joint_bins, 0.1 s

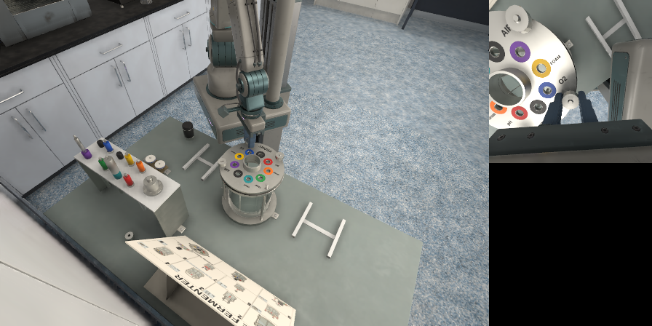R joints -72 15 15 141 -9 25 93, 88 312 234, 0 0 -100, 1 -100 0, 25. Torso joints 589. Base. Camera 343 852 840, -26 -58 -77, -93 38 3

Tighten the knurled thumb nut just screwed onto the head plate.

134 129 134 127 124 128 106 45 128 128 128 128
